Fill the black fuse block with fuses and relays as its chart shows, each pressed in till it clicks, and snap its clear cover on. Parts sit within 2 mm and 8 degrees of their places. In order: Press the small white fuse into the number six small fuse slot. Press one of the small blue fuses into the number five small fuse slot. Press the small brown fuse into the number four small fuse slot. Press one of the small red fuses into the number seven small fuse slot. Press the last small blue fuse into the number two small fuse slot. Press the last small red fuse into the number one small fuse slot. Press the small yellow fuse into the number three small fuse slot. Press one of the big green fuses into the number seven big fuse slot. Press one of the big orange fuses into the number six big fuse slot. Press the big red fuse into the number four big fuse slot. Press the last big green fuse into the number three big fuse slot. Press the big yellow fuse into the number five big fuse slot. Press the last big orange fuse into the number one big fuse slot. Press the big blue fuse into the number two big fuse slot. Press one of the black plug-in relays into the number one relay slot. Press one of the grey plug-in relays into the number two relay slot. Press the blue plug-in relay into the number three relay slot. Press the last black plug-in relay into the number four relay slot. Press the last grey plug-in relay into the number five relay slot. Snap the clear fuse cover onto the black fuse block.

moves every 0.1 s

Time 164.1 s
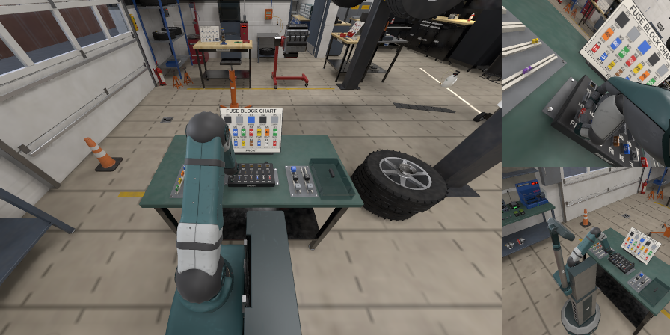C546 R476688411500600500506500600006t518532607i518561608m506545563e476559338 E410547

R501503499
Rm500500499
R501504499
hold
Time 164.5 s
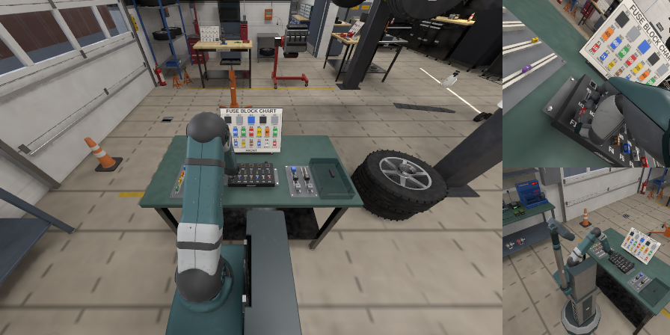C546 R477689411500600500506500600006t518532607i518561608m506545562e476559339 E410547

hold
hold
Rt501513493i503487493m500500501
R500504499t501515492i503485492
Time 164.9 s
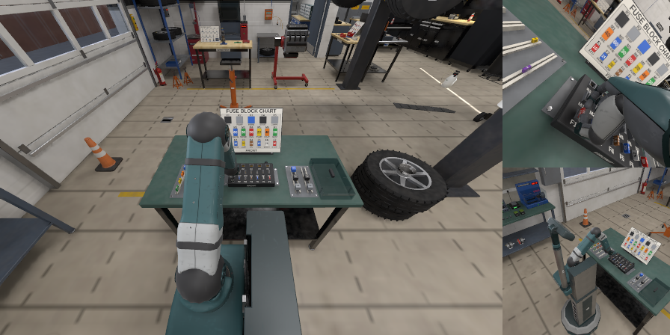C546 R477689411500600500506500600006t518532607i520561608m506545563e476559339 E410547

R500506499t501516492
R500507499i500484491
R500509499m500500499
R500511498
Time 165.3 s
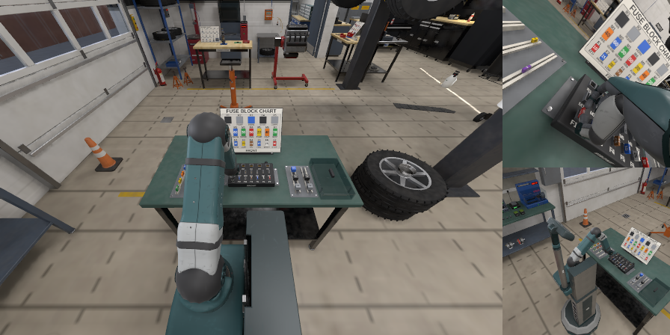C546 R477689411500600501506499600006t517532606i518561608m506545563e476560339 E410547

R500512498
R500513497
hold
hold
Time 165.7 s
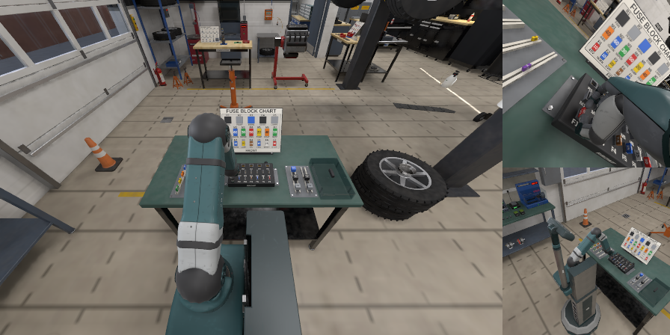C546 R477690411500600501506499600006t517532606i518561607m506545562e476561340 E410547

R500509498499500500500
hold
Rt502512495i502488495
R500504498t501504499i501495499
R500500499t500499500i500501500
R500499499t500496500i500503500
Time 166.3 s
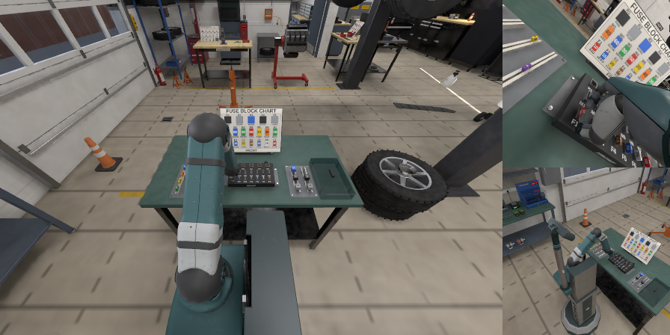C546 R477690411500600500506500600007t517532606i518561607m506545562e476560339 E410547

R500498500t500495501i500504500
R500490505t500497500i500504500m500500501
R499484513i499503500m500499505
R497488528500499500500m500498507
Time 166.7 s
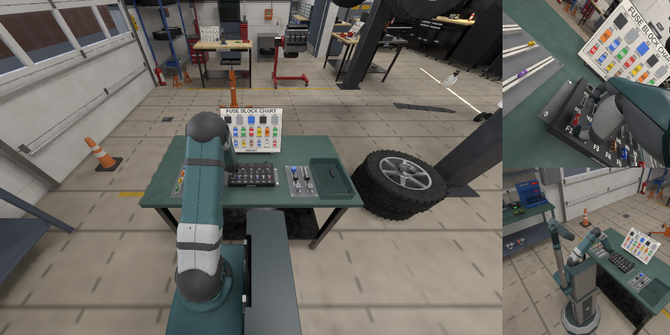C546 R476686415500600500506500600012t517528606i518566607m506544565e476559338 E410547

R496495543m500498507
R496500550500499500500m500500506
R496500549500499500500m500501505
R496499541
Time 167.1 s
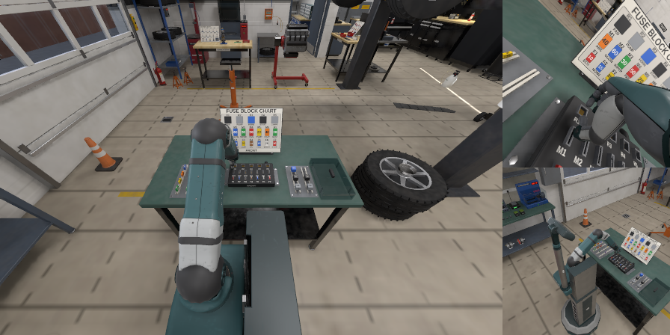C546 R475685435500600499504501600012t517528606i517567607m506543573e475567345 E410547

R497499531501499500500
R498500517
hold
hold
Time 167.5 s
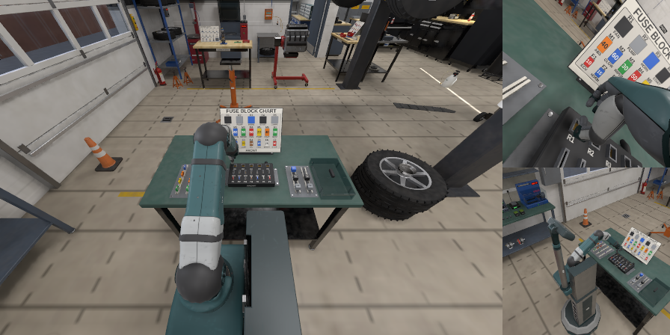C546 R474685441500600500503500600012t517528606i517567607m506544574e475572348 E410547

hold
B501500500
B508500500
B521500500
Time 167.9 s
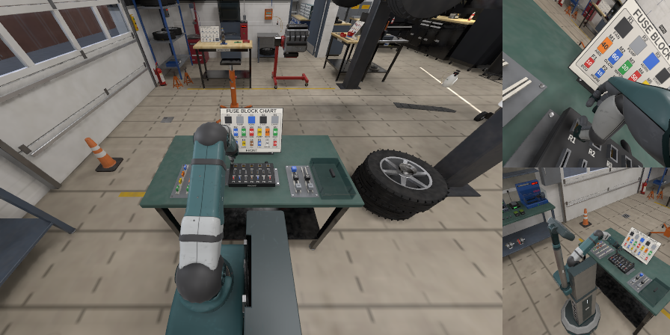C546 R474685441500600500503500600012t517528606i517567607m506544574e475572348 E410547

B536500500
B548500501
B556500501
B559500501
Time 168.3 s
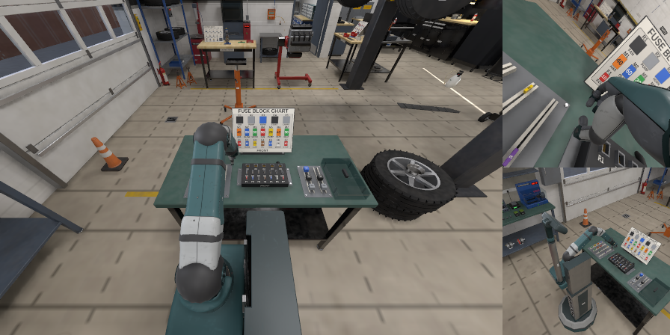C546 R474685441500600500503500600012t517528606i517567607m506544574e478572348 E410547

R501500500 B559500500
B555500500
B548500500
B535500501
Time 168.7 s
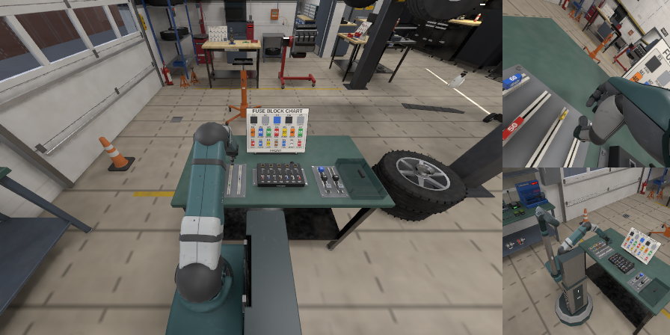C546 R475685441500600500503500600012t517528606i517567607m506544574e478572348 E410547

B521500500
hold
hold
hold
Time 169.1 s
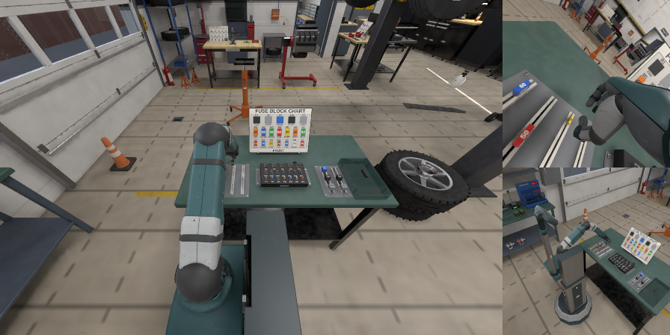C546 R474685441500600500503500600012t517528606i517567607m506544574e475572348 E410547

hold
hold
hold
hold
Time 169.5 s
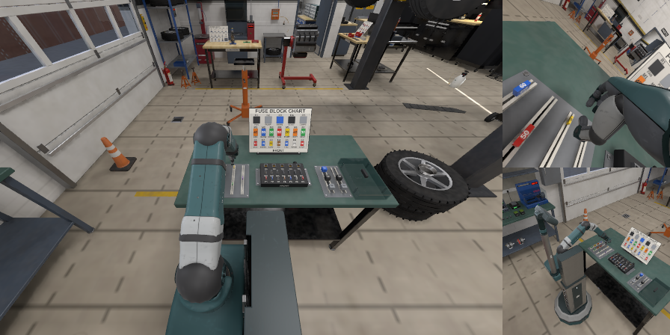C546 R474685441500600500503500600012t517528606i517567607m506544574e475572348 E410547

R501510500
R501520500
R502527500
R501527500
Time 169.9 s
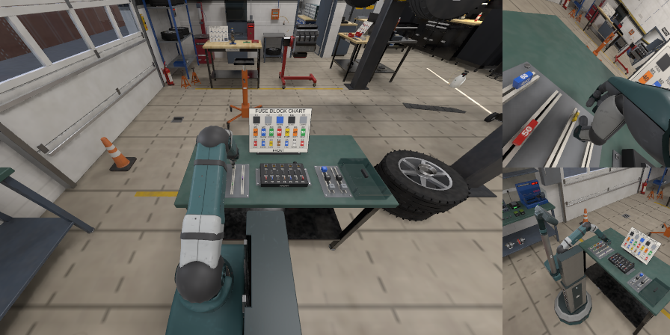C546 R475694441500600500503500600012t517528606i517567607m506544574e475577350 E410547

R501522500
R500514500
R500507500
hold
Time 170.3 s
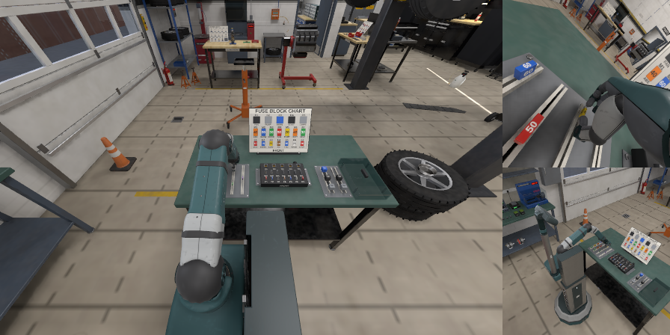C546 R475699441500600500503500600012t517528606i517567607m506544574e475581353 E410547

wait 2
Rt501505500i501495500
hold
Ri501495500
Ri500495500
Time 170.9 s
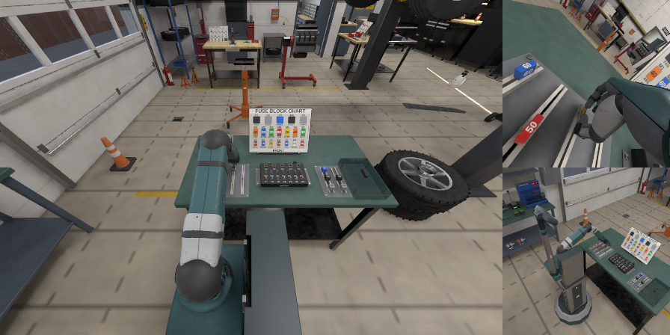C546 R475699441500600500503500600006t518532606i518562608m506544574e475581353 E410547

Rt500497500i500499500
Rt500500499i500498499m500500499
Rt500503498i501497498m500500497
Rt501505498i501495498
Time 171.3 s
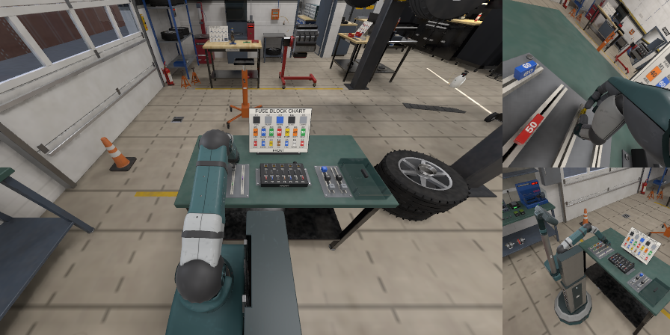C546 R475699441500600500503500600006t518531606i518561608m507544573e475581353 E410547

Rm500500497
Rm500500497
R500495500t500504498m500500497
R500485499m500500497
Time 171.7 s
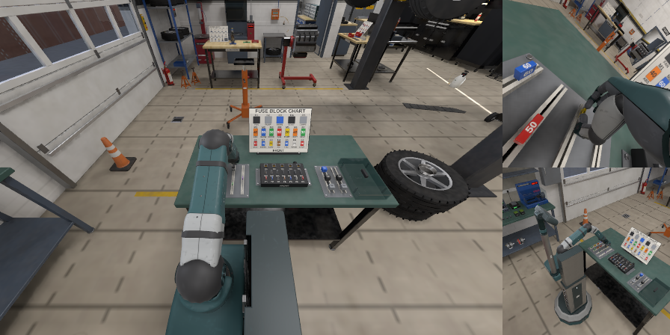C546 R475698441500600500503500600006t518531607i518561608m507544569e475581352 E410547

R500477492
R501475480500501500500m500500497
R502477469
R502482461i501494497m500500497
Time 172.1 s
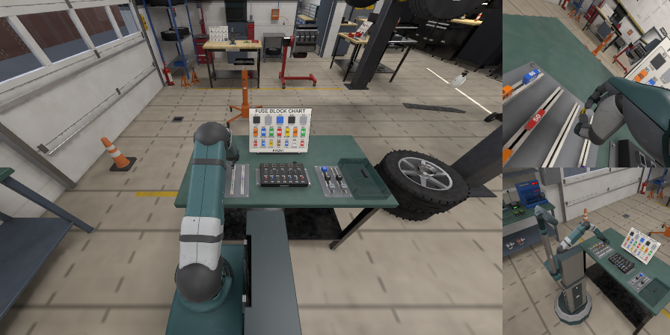C546 R475688434500600501504499600006t518531607i518561608m507544565e476570346 E410547

R502486457499501500500
R502488456
R502490461m500501499
R502492469
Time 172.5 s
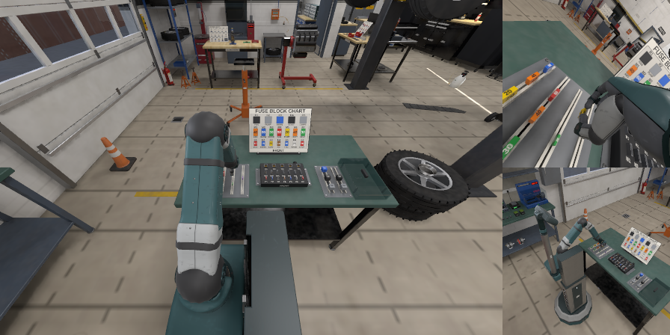C546 R476683416500600501505499600006t518531607i518561608m507544563e476558337 E410547

R502495480499501500500
R501498491
hold
hold
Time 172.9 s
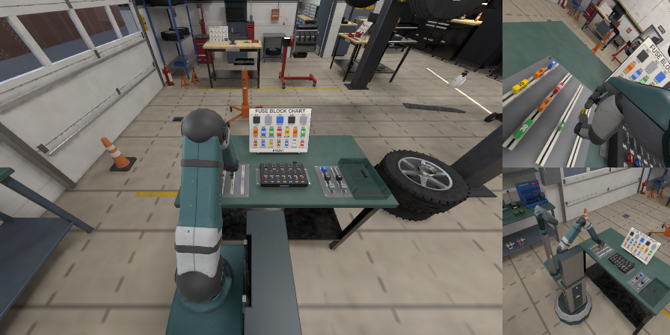C546 R476682411500600500506500600006t518531607i518561608m507545563e476555334 E410547

hold
B497500500
B488500500
B476500500
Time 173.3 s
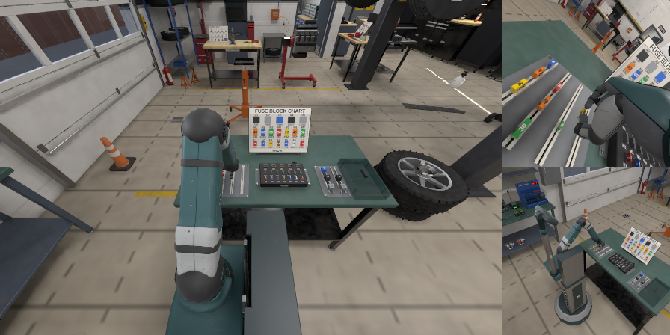C546 R477682411500600500506500600006t518531607i518561608m507545563e477555334 E410547

B463500500
B452500500
B444500499
B439500499
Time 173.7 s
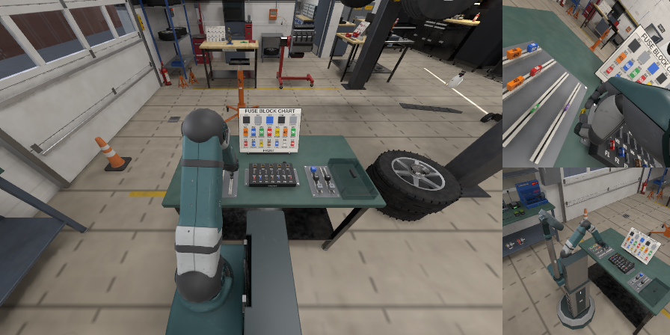C546 R477682411500600500506500600006t518531607i518561608m507545563e476555334 E410547

B436500500
B435500500
B438500500
B444500499
